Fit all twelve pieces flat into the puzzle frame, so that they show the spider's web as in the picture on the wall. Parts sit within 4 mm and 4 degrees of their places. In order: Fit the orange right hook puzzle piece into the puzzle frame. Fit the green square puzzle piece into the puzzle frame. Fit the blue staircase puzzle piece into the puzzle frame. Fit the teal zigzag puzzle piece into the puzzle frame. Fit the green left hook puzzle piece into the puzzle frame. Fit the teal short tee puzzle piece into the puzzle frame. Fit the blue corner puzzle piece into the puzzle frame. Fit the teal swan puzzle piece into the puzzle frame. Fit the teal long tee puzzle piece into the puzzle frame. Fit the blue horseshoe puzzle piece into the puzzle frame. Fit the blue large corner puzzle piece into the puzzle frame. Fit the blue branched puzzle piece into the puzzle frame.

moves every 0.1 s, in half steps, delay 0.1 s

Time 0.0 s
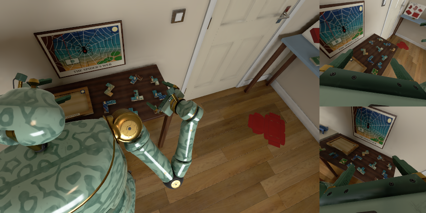C559 R513674379440543567555461574110e534702292 L411667371551548571579507439110e320667310

hold
B500499499
B499495496
B498489491
B496484487
B495479483
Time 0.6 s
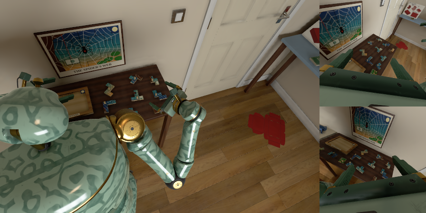C559 R517674378441543568556460573110e537702292 L416667373553548570578507437110e322667313

B494474478
B493470475
B492466472
R502500500 B491463469
B491460466
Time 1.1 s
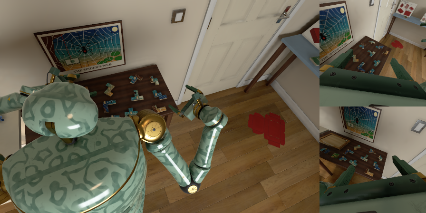C559 R542674376448543574562461567110e552702288 L440667380559548565571507430110e340667327

B490457464
B489456463
B489454462
L501498498 B489454462
B488453462
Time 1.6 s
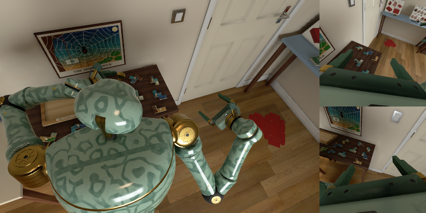C559 R578674367458543580571461558110e575702279 L478667386567548556561507421110e371667347

B488453461
B489456463
B490457464
B491459466
B491462469
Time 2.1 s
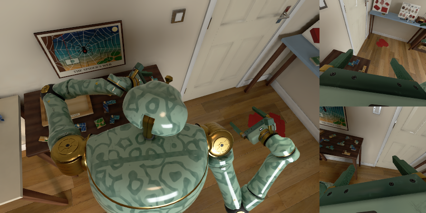C559 R614674353470543585579461547110e598702266 L517667386575548546549507413110e406667363

B492466471
B493470475
B494474478
B495479483
B496484487
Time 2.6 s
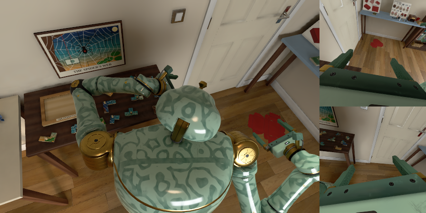C559 R637674341479543588583461539110e614702255 L544667383579549538540507409110e433667372

B498489491
B499494495
hold
hold
hold
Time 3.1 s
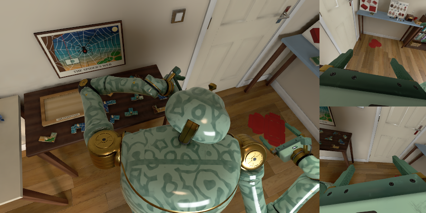C559 R642674338481543588584461537110e618702252 L550667382580548536538507408110e441667374

R500504500 L500506500e496494501
R500518502e492496484 L500518502e489490507
R500534502e485500475 L500534502e488496511
R498546500e481510480 L498548500498500500500e489506513
R500554500500500500500e476520485 L498554500e491516513
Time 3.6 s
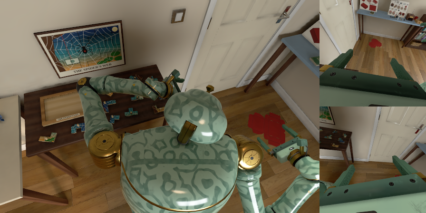C559 R642679338481543588584461538110e616702249 L550673382579549536538506408110e439666375

R500550500e479522491 L500548500e493518514
R500542498e484522496 L502542500e498518515
R501540498e485522498 L500542498e498518515
R500536500e487520497 L500536498e498514515
R500534498e487518497 L500532498e500508516
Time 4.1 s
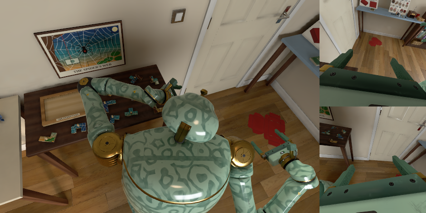C559 R642692338481543588584461537110e610708247 L550686382579549536538506408110e437671379

R499524496e489516499 L501522496e502496516
Re493504498 L501508496502500500500e500486508
Le498486500
hold
R500502498
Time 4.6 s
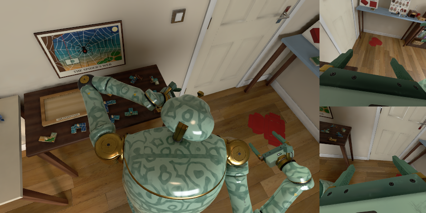C559 R642696338481543588584461537110e608711246 L550689381580548537539507408110e437670382

R500502500
hold
L499504502496498501500
L500516508488492503500
L500532515479482507500
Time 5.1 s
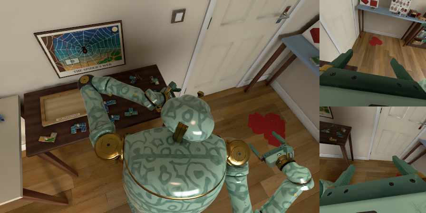C559 R642696337481543588584461537110e608711246 L550690382579549537540505408110e437670382

L497548521471472509500
L495564528464462511500
L489574530460454514500
L481582532461446518500
L473586532464438519500e553498516
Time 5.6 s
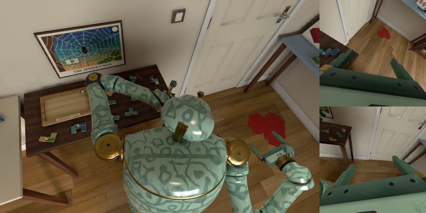C559 R642696338481543588584461537110e608711246 L548707389559569542569484429110e445670385

L467586531468432520500e555500515
L460584529475428523500e559498514
L453574528483426523500e558494510
L451564527493426522500e562494509
L451550527503430520500e559494506
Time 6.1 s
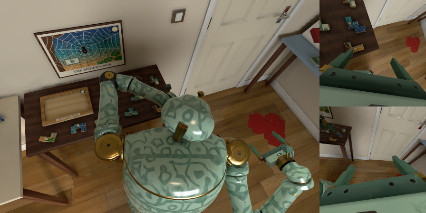C559 R642696338481543588584461537110e608711246 L538729398514587547599490491110e459670388

L453538526511438518500e554496503
L456524523515446517500e546494501
L464516519518454514500e544496501
L471510517519462510500e535496500
L479506514516474506500e529498499
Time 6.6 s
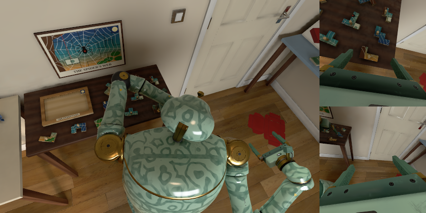C559 R642697338481543588584461537110e608711246 L526737404474580554591501542110e473669389

L485500508512482505500e520498499
L493500504
L499498502502498501500
hold
L500500498
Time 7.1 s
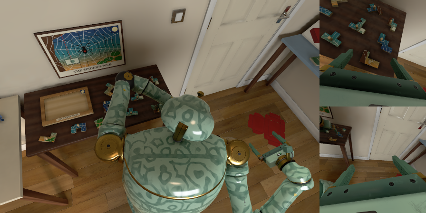C559 R642696338481543588584461538110e608711246 L524738406466575557586500552110e477669389

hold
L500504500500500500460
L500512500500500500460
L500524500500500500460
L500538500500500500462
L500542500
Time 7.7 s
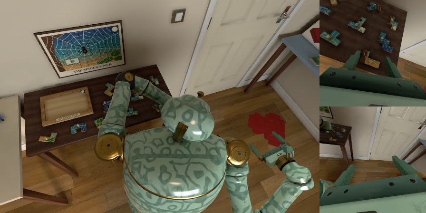C559 R642696338481543588584461538110e608711246 L523741406466575557586500552065e478671389

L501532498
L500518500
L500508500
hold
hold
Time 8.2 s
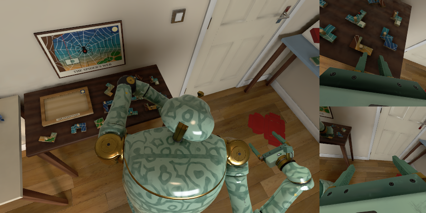C559 R642696338481543588584461538110e608711246 L524748406465575557586500552032e479676389

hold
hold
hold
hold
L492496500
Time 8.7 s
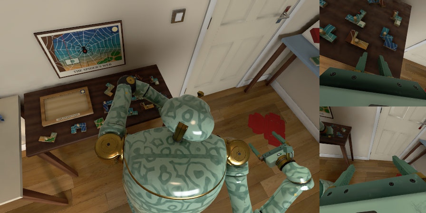C559 R642696338481543588584461538110e608711246 L524748406466575557586500552032e478676389

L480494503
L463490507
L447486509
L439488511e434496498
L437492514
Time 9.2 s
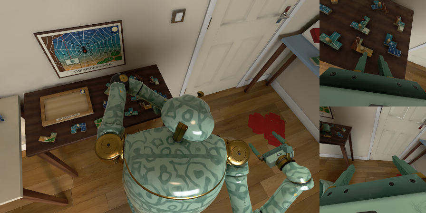C559 R642696338481543588584461538110e608711246 L514746408466575557586500551032e471674389

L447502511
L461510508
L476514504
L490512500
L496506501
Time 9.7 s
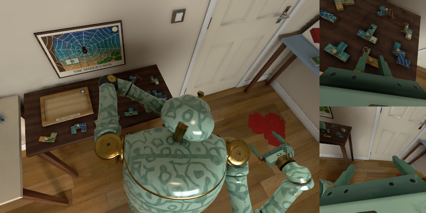C559 R642696338481543588584461538110e608711246 L503747410466575557586500551032e457676388

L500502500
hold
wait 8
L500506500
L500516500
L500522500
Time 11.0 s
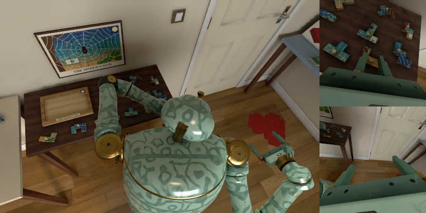C559 R642696338481543588584461538110e608711246 L503749410466575557586500552032e457677388

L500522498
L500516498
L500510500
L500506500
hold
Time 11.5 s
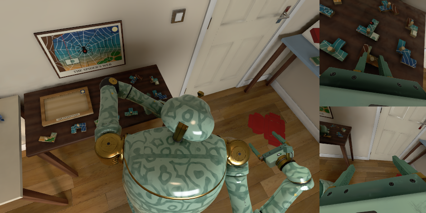C559 R642696338481543588584461538110e608711246 L503754410466575557586500552032e458681388

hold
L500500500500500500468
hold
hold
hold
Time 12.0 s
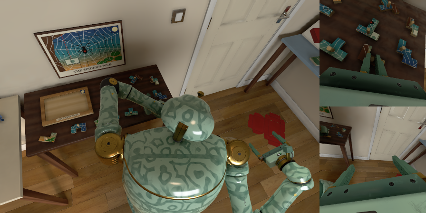C559 R642696338481543588584461538110e608711246 L503754410465575557586500552011e458681388

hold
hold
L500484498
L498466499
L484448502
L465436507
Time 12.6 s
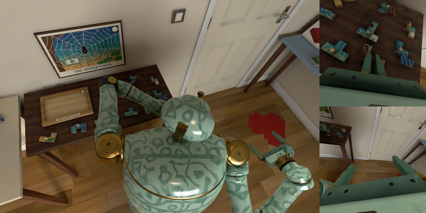C559 R642696338481543588584461538110e608711246 L503749410466575557586500551011e457678388

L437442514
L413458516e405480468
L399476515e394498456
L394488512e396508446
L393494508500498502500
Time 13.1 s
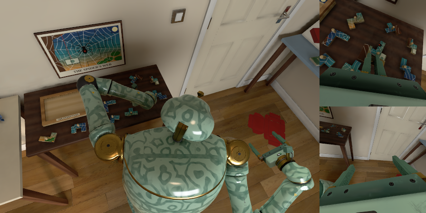C559 R642696338481543588584461538110e608711246 L482738414466575557586500551011e436671381

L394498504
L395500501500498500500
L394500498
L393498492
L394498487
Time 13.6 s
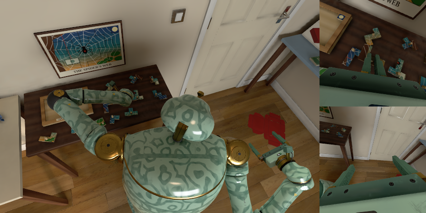C559 R642696338481543588584461538110e608711246 L453738414465575556585501552011e410673361

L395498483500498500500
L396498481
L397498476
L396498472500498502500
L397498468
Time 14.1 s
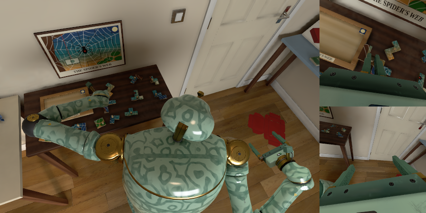C559 R642696338481543588584461538110e608711246 L424737409465576555585501553011e395676332

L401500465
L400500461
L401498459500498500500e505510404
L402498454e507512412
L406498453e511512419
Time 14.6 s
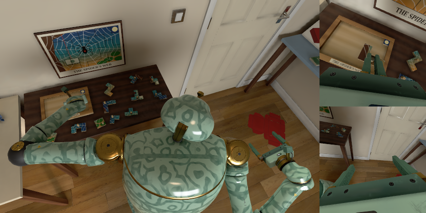C559 R642696337481543588584461538110e608711246 L397737399464576555584500554011e393678305

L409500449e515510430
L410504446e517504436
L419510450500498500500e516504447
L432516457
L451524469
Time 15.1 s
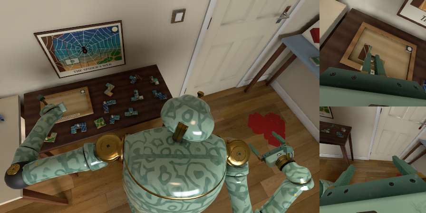C559 R642696337481543588584461537110e608711246 L373739385464576554583500555011e397680286

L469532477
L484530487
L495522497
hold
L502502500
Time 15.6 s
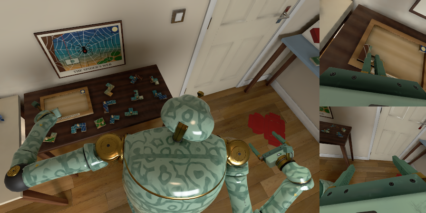C559 R642696338481543588584461538110e608711246 L367746381464576554583500555011e397680284

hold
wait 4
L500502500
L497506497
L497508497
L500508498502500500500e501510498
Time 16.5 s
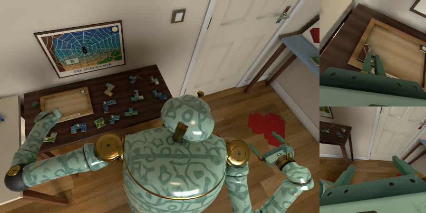C559 R642696338481543588584461538110e608711246 L367747381464576554583501555011e397680284

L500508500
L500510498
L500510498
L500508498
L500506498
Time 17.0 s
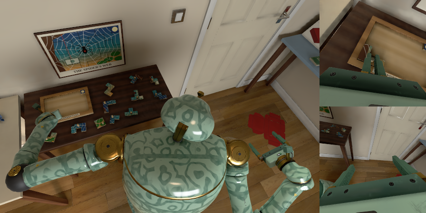C559 R642696338481543588584461538110e608711246 L367750381464575555583500555011e397682284

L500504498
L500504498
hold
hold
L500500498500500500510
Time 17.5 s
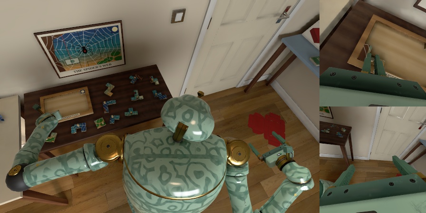C559 R642696338481543588584461537110e608711246 L366751380464575555583500555011e397682285

hold
L500500500
hold
hold
hold
L502486500
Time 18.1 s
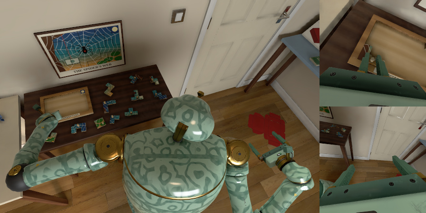C559 R642696338481543588584461538110e608711246 L366751380464575555583500555021e397682284

L505470503500498500500
L519456510500490500500
L537448517502480500500e498506509
L562456526502470501500e490506533
L582472531501460504511e477498565
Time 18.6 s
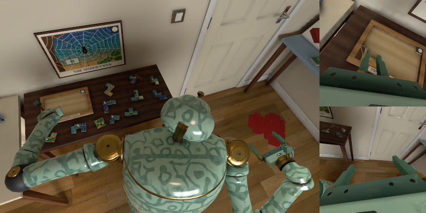C559 R642696337481543588584461537110e608711246 L371743382460575552579500561021e397681284

L593484526503454503500e477490597
L598494519503452503500e478484619
L599498508501452504500
L603500499501452504500
L603500491501452504500e516476655
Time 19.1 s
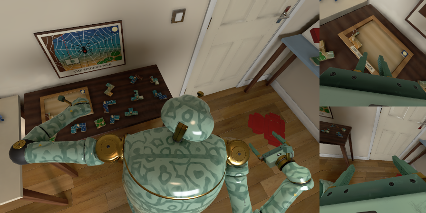C559 R642696337481543588584461537110e608711246 L395738388440573533548500588032e393678310

L605502482499452504500e534470661
L603500474499454504500e553466654
L603504466499456504500e570456647
L591510461497460505500e580458629
L577516462497464503500e577470600
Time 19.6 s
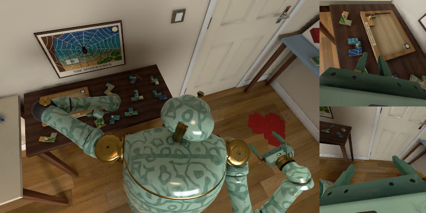C559 R642696338481543588584461537110e608711246 L423739382429570506508499600032e404670351

L558528469499472502500e561496571
L539536476498482500500
L521532486498490499500
L507524494
hold
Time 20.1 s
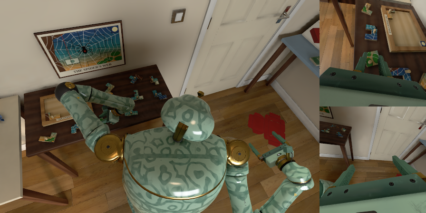C559 R642696338481543588584461538110e608711246 L437746375427568490486500599032e418669368

hold
L500500500
hold
hold
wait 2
L500508500
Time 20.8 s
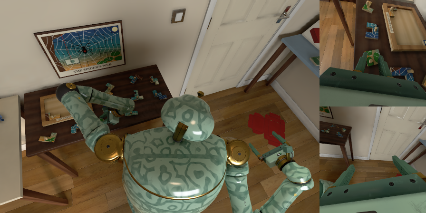C559 R642696338481543588584461538110e608711246 L437748375428568489486501599032e418671368

L500516498
L500522498
L500524500502502500500
L502518500
L502510500
